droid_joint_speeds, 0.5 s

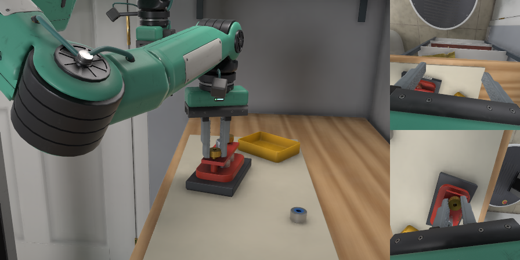R joints 54 20 -78 103 -123 96 144, 484 -13 86, 0 0 -100, -92 -40 0, 22. L joints 112 29 -135 144 73 -55 112, 313 150 182, 0 0 -100, 0 100 0, 110. Torso joints 728. Camera 621 -777 382, -21 93 -31, 97 23 1

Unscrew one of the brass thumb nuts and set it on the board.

[0.26, 0.03, -0.30, 0.00, 0.19, -0.22, -1.83, 1.00, 0.00, 0.00, 0.00, 0.00, 0.00, 0.00, 0.00, 0.00, -0.001]
